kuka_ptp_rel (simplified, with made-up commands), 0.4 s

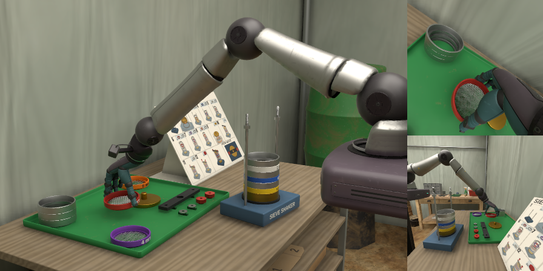R joints 5 70 14 65 -67 18 66, 754 21 61, 0 0 -100, 98 -18 0, 96, tips 14 -11 123, 21 102 125, 4 100 125, -13 96 121, -28 96 106. Torso joints 776. Base. Camera -113 1058 551, 48 -84 -23, -87 -50 0

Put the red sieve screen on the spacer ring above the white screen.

PTP_REL {A1 3.74, A2 -11.45, A3 -4.74, A4 15.64, A5 -2.66, A6 -8.33, A7 4.15}
GRIP(82.6)
SET_thumb({thumb_x 1.5, thumb_y 0.6, thumb_z 0.5})
SET_index({index_x 0.3, index_y 1.2, index_z 0.6})
